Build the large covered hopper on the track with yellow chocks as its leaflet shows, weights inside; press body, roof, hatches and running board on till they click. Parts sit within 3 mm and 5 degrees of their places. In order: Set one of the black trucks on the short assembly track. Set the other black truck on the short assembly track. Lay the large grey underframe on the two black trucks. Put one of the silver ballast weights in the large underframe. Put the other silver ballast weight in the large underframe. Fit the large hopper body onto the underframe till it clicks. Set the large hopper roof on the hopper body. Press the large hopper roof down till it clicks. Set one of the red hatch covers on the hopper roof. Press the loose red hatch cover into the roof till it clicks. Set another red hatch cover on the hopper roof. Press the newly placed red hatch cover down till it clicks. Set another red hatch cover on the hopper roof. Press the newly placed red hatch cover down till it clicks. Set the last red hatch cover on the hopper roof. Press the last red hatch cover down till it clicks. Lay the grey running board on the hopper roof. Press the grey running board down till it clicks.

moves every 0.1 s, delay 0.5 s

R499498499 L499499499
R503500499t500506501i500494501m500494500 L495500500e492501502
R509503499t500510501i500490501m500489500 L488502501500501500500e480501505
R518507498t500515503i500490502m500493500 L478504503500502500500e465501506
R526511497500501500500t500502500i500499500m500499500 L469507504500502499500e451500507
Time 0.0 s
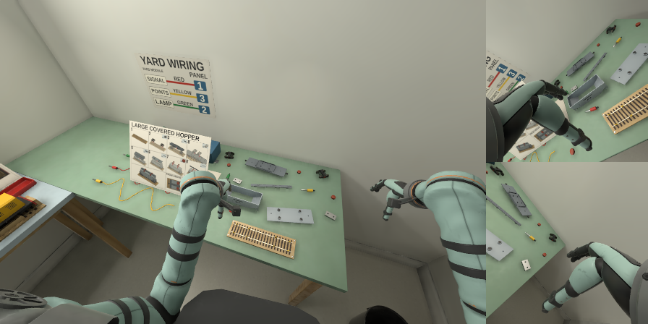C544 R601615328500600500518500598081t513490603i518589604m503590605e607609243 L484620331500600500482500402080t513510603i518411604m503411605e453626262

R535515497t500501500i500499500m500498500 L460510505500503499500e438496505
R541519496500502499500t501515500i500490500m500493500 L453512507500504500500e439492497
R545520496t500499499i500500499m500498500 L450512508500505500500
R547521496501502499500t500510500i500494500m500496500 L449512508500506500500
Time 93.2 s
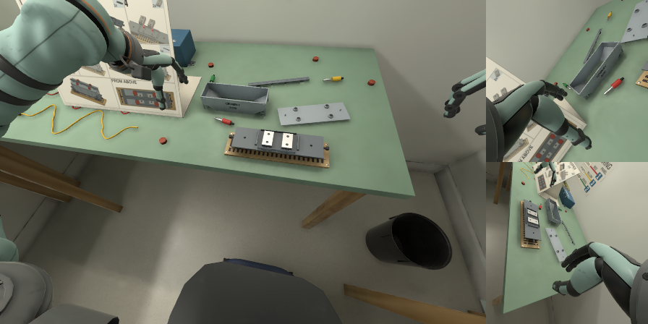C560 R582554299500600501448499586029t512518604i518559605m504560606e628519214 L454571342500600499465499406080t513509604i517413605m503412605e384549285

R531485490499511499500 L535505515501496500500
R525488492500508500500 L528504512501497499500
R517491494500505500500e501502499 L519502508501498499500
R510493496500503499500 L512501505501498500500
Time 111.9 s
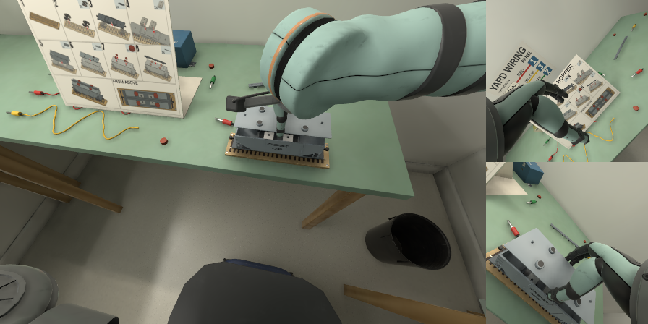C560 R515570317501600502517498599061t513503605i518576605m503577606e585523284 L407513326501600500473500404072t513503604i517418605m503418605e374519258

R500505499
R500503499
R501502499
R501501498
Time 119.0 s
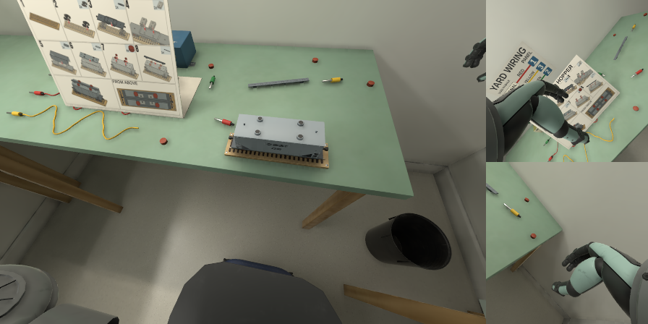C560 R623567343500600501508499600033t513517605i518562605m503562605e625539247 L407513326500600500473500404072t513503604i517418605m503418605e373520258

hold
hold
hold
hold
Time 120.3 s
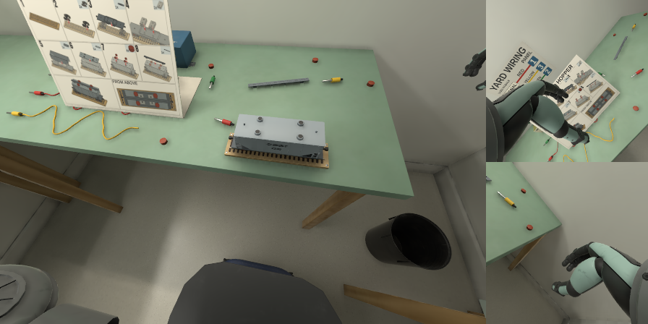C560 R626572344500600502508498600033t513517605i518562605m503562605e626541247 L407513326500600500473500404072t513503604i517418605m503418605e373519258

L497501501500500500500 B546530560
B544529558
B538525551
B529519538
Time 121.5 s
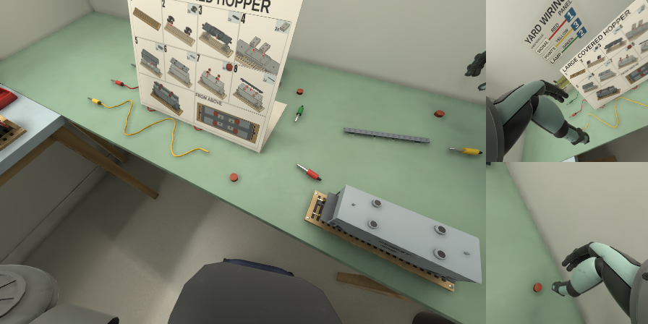C560 R626571343500600501508499600033t513517605i518562605m503562605e627540245 L407513325500600500473500404072t513503604i517418605m503418605e374519257

hold
hold
hold
R500504500
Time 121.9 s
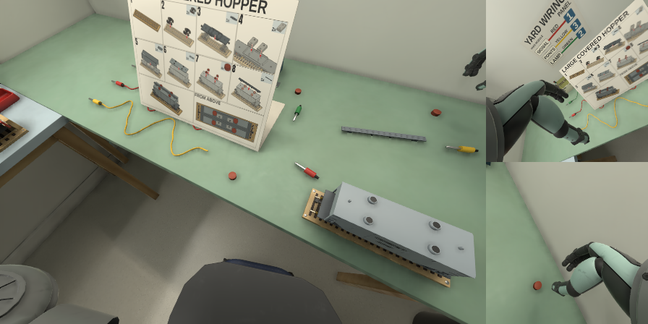C560 R626572344500600501508499600033t513517605i518562605m503562605e626541247 L407513326500600500473500404072t513503604i517418605m503418605e373519258

R500510499
R501517499
R501522499
R501522499
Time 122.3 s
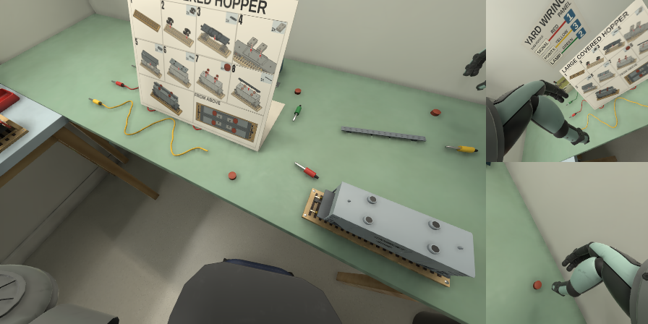C560 R626572344500600502508498600033t513517605i518562605m503562605e626541247 L407513326500600500473500404072t513503604i517418605m503418605e373520258

R501519499
R501514499
R500509499
R500504499
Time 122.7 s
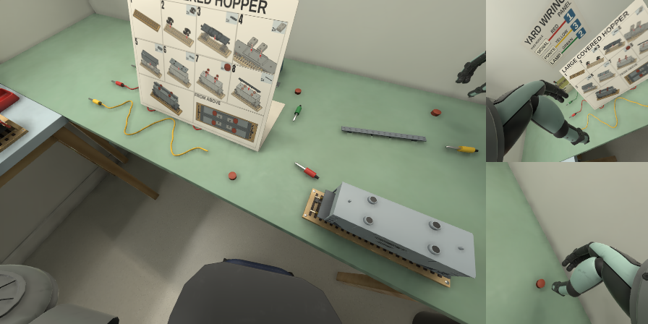C560 R626579344500600502508498600033t513517605i518562605m503562605e626544247 L407513326500600500473500404072t513503604i517418605m503418605e373520258

hold
hold
hold
R500502499
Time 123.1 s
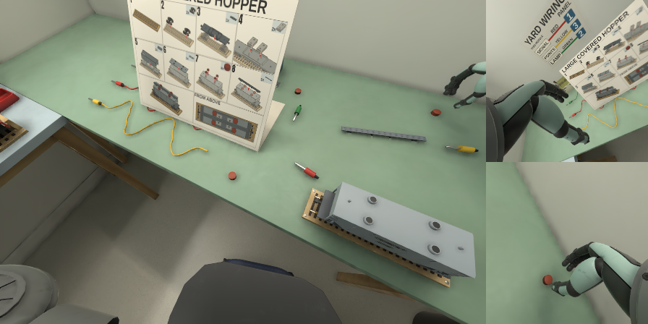C560 R627586344500600502508498600033t513517605i518562605m503562605e626547246 L407513326500600500473500404072t513503604i517418605m503418605e373520258

R500507499
R500514499
R500519499
R500516498
R500509498
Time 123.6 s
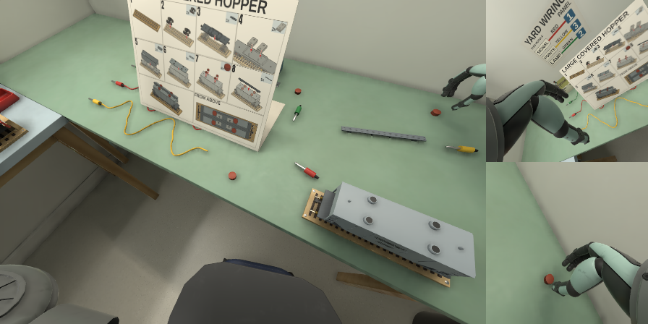C560 R627587344500600502508498600033t513517605i518562605m503562605e626547246 L407513326500600500473500404072t513503604i517418605m503418605e373519258

R499505499
R499503499
hold
hold
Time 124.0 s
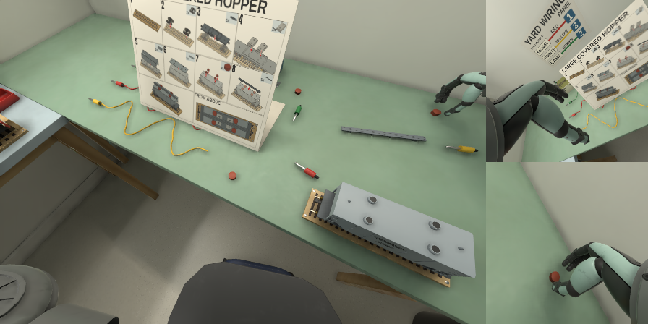C560 R627593344500600502508498600033t513517605i518562605m503562605e626550246 L407513326500600500473500404072t513503604i517418605m503418605e373520258

hold
Rt500505500i500496500m500495500
hold
Ri500495500m500495500
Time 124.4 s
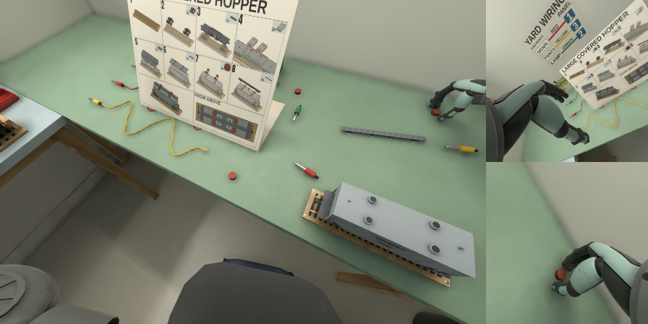C560 R627597344500600502508498600033t513517604i518562605m503562605e626551246 L407513326500600500473500404072t513503604i517418605m503418605e373520258

Rt500505500i500496500m500495500
Rt500505500i500496500m500495500
Rt500505500i500495500m500495500
Rt500506500i500495500m500495500
Rt500506500i500495500m500495500
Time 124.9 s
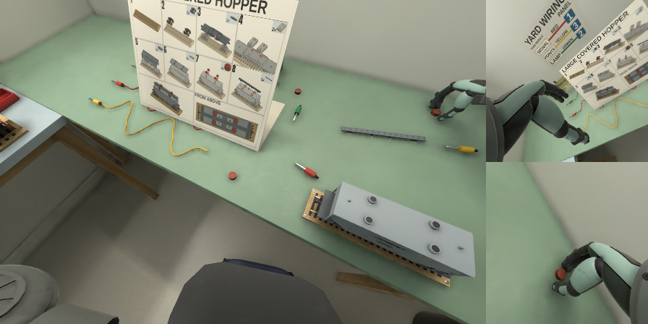C560 R627597344500600502508498600028t512518605i518560605m503559605e626551246 L407513326500600500473500404072t513503604i517418605m503418605e373520258

Rt500507500i500495500m500494500
Rt500503499i499500500m500494500
Rt500506498i500499499m500499499
Rt501510497i500496498m500499498
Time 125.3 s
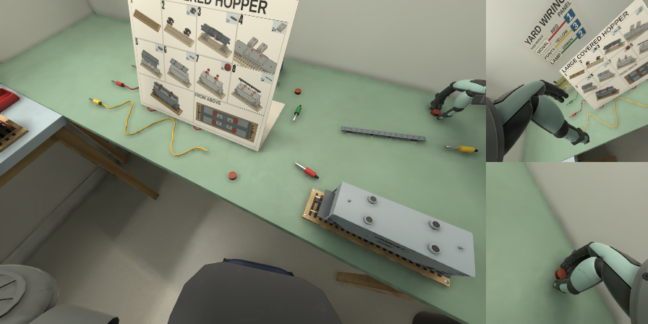C560 R627596344500600502508498600020t512522605i518555605m503553605e626551247 L407513326500600500473500404072t513503604i517418605m503418605e373520258

Rt501513497i500494498m500499498
Rm501497499
hold
hold
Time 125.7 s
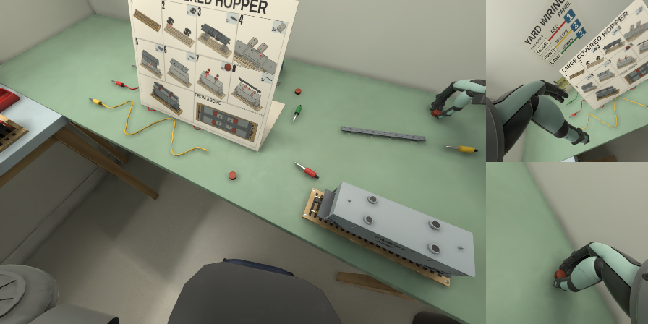C560 R627596344500600502508498600014t512523606i518551606m503548606e626551247 L407513326500600500473500404072t513503604i517418605m503418605e373520258

R500496499i499493498m500496498
R500489499
R498479498500497500500
R494469494500492500500
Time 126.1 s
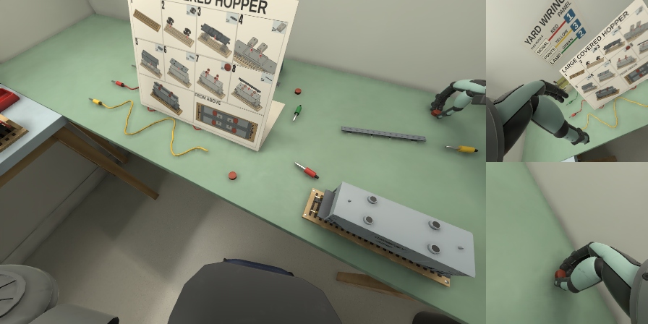C560 R627596344500600502508498600013t512525605i518551605m503549605e626551247 L407513326500600500473500404072t513503604i517418605m503418605e373520258

R488465488500488500500
R479468481500484500500
R473473476500482501500
R471479473500482501500
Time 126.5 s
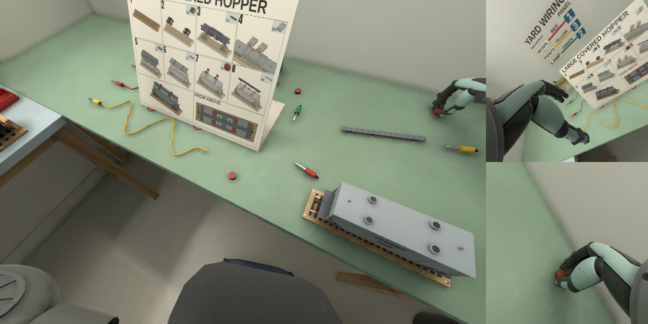C560 R627594344500600501507499600012t512525605i518551605m503549605e626549246 L407513326500600500473500404072t513503604i517418605m503418605e373519258

R470484473500481501500
R470488474499481501500
R471491474499481501500
R471493474499482501500
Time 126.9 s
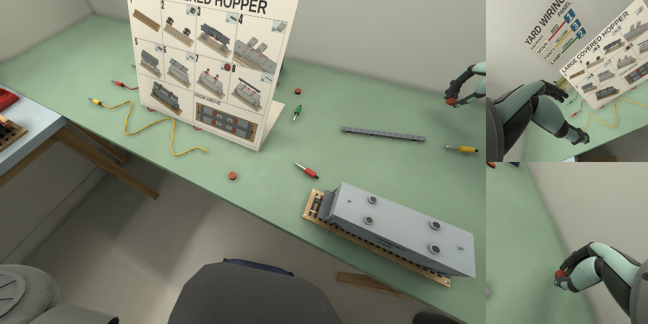C560 R621582339500600502491498600012t512525605i517551605m503549605e628545242 L407513326500600500473500404072t513503604i517418605m503418605e373519258

R471494474499482501500
R472494474499481501500
R472495475499481501500e501494493
R472495475500481501500
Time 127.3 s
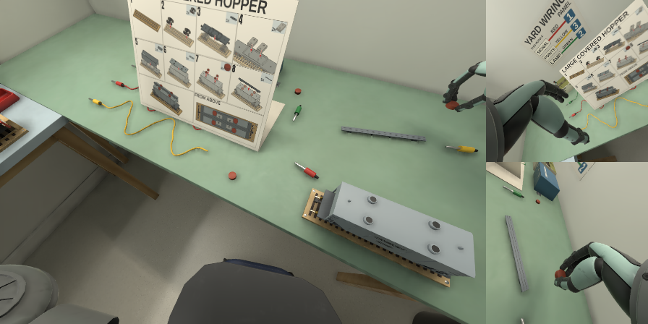C560 R607574327500600502460498592012t512525605i517551605m503549605e631539233 L407513326500600500473500404072t513503604i517418605m503418605e373519258

R472494475500482501500
R473494475499482501500
R472495475499481500500
R471495475499481500500
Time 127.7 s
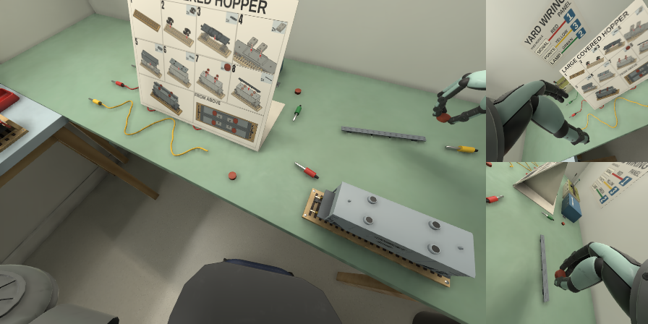C560 R596572317499600502439498580012t512525605i517551605m503549605e631537229 L407513326500600500473500404072t513503604i517418605m503418605e373519258

R471494474499481501500
R470494473499481501500
R469494472500482501500
R468494471500482501500
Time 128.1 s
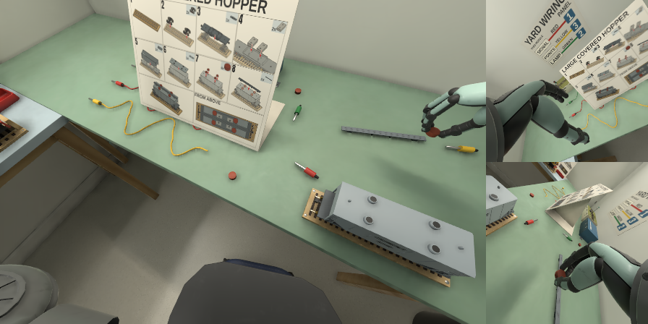C560 R584570307499600502420498560012t512525605i517551605m503549605e631534226 L407513326500600500473500404072t513503604i517418605m503418605e373519258

R468495471499482501500
R468496472499483501500
R471499475499485501500
R476504479499488501500
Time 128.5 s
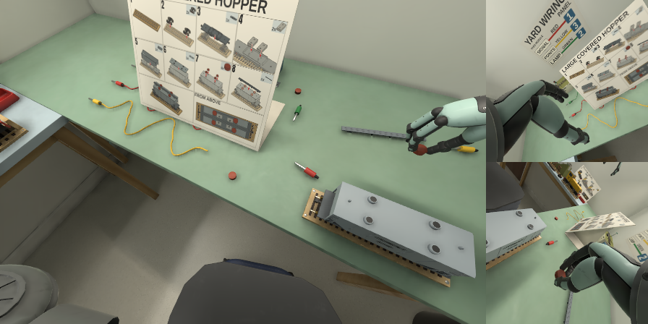C560 R572568295499600501406499535012t512525605i517551605m503549605e631534227 L407513326500600500473500404072t513503604i517418605m503418605e373519258

R484508484500492500500
R492509491500495500500
R497507496
hold
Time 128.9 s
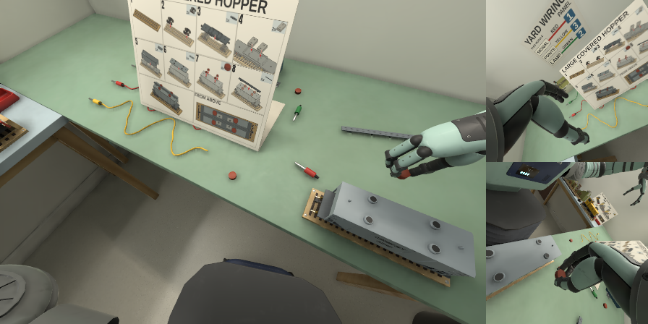C560 R556566282499600501400499506012t512525605i517551605m503549605e630537233 L407513326500600500473500404072t513503604i517418605m503418605e373519258

R500500499500500501500
hold
hold
R500501499
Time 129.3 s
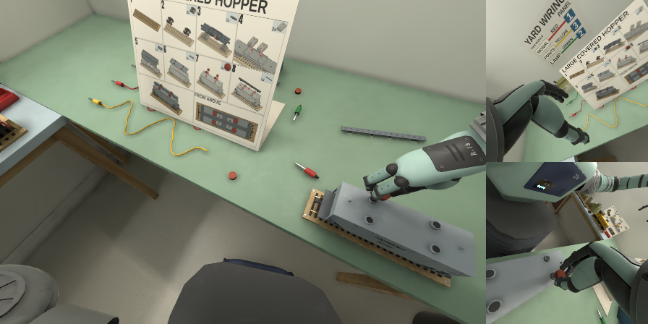C560 R550570277499600500400499496012t512525605i517551605m503549605e630540236 L407513326500600500473500404072t513503604i517418605m503418605e373519258

R499503499501500501500
R499503499
R500502499
R500502498
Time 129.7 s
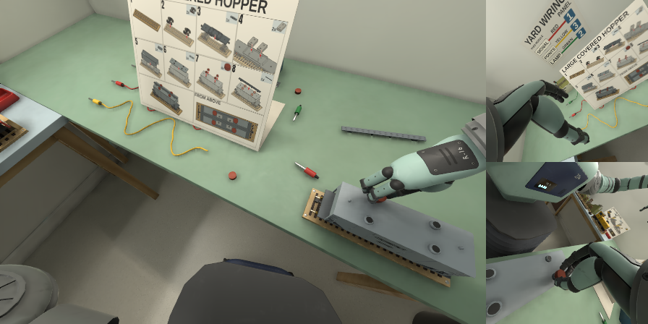C560 R550571276498600500400498495012t512525605i517551605m503549605e630540236 L407513326500600500473500404072t513503604i517418605m503418605e373519258

R500502498
R501502499t500510497m500497499
R501502499
hold
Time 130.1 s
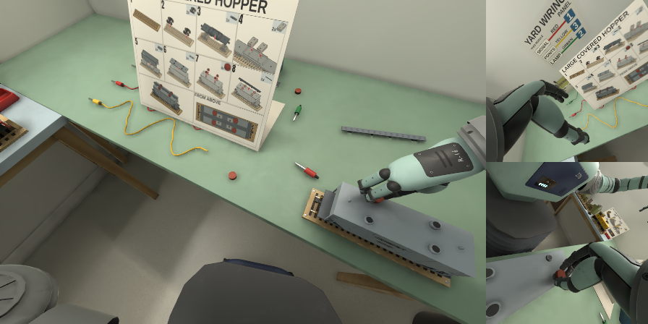C560 R550572277497600501400497495012t512525605i517551605m503549605e630541235 L407513326500600500473500404072t513503604i517418605m503418605e373519258

hold
Rt500508498i500495499m500498499
R500498499t500503500i500498500m500499500
Rt500499500i500501500m500501500
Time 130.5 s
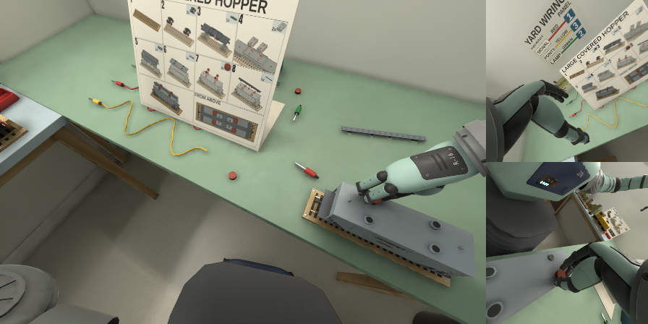C560 R550574276497600501400497495012t512525605i517551605m503549605e630542235 L407513326500600500473500404072t513503604i517418605m503418605e373519258

Rt500499500i500501500m500501500
R501498499t500498500i500502500m500502500
R501497499t500498500i500503500m500503500
R500494499t500495500i500506500m500508500
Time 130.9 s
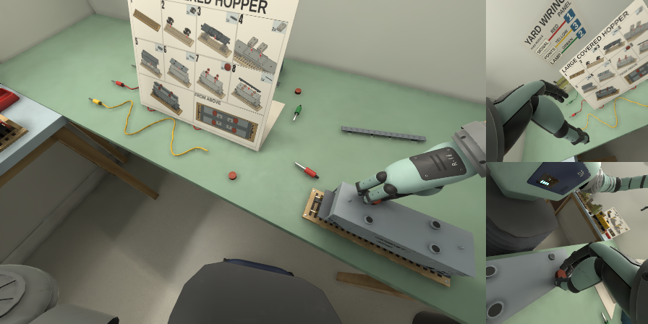C560 R550574276497600501400497495012t512525605i518552605m503549605e630542235 L407513326500600500473500404072t513503604i517418605m503418605e373519258

R499492499i500507500m500509500
R495492499500500501500i500505500
R490492499500500503500
R488494499500500504500t501499500
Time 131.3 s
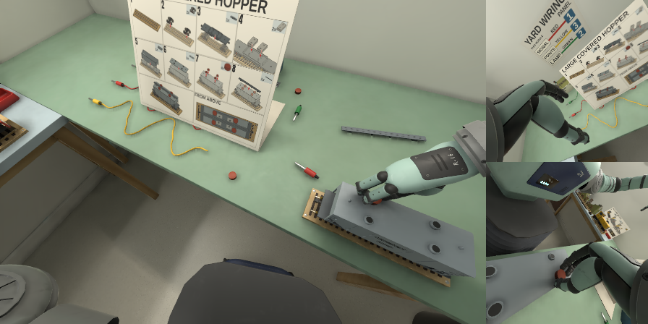C560 R550574276497600500400497495017t512523605i518553606m503551606e630542235 L407513326500600500473500404072t513503604i517418605m503418605e373519258

R489498499500500504500
R493501499500500503500
R498502499
R500504499
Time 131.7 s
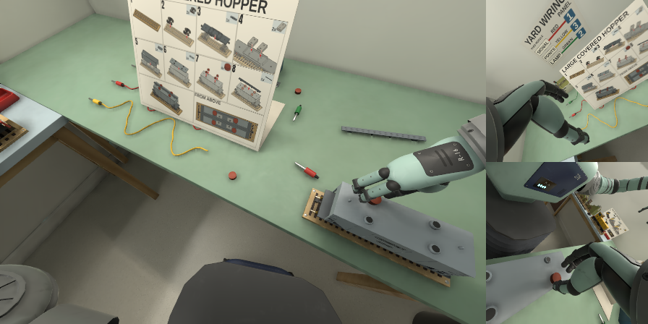C560 R547570276495600500400495495029t512519605i518560606m503560606e630541237 L407513326500600500473500404072t513503604i517418605m503418605e373519258

R501505499
R501506499t500500499
R500507500
R500507500
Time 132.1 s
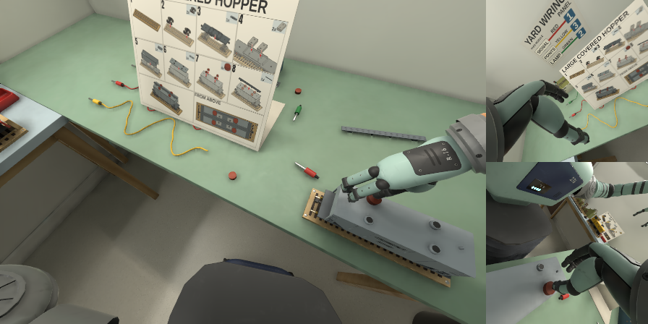C560 R544571276491600500400491495029t513518605i518560606m503560606e629543239 L407513326500600500473500404072t513503604i517418605m503418605e373519258

hold
Rt501500501
hold
R500504499
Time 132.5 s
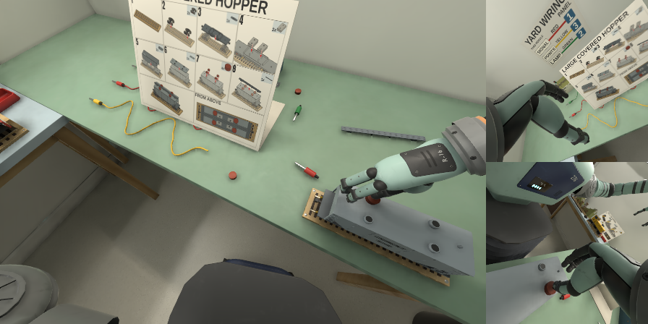C560 R544572277492600500400492496029t512518604i518560606m503560606e629544239 L407513326500600500473500404072t513503604i517418605m503418605e374520259

R500501499
R500497499
R501494499
R501494499t500500501
hold
Rt499500500
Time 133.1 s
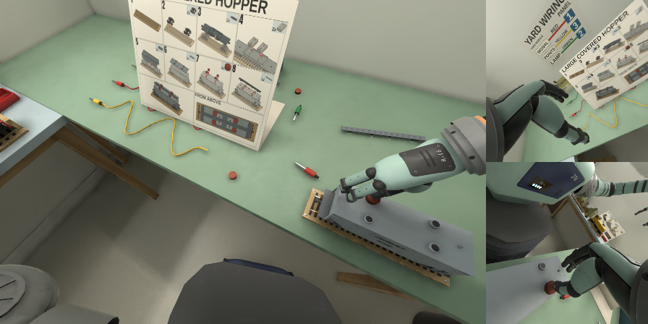C560 R544572277492600500400493495029t512519604i518560606m503560606e629544240 L407513326500600500473500404072t513503604i517418605m503418605e374520259

R500499499
hold
hold
hold
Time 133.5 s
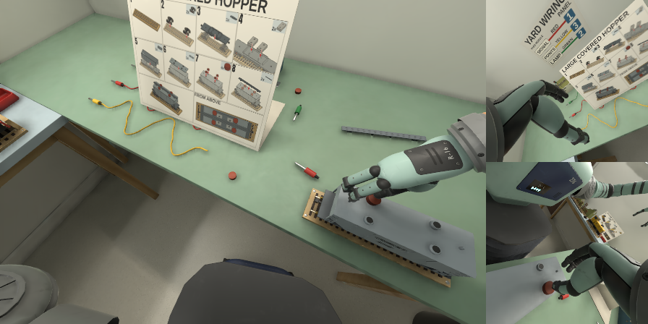C560 R544570276491600500400491495029t513518605i518560606m503560606e629543239 L407513326500600500473500404072t513503604i517418605m503418605e373519258

R501499499
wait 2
R500493501t500498500i500502500m501502500
R500486506500501500500
R499487518500503500500
R498492531500505499500
R497498543500508499500
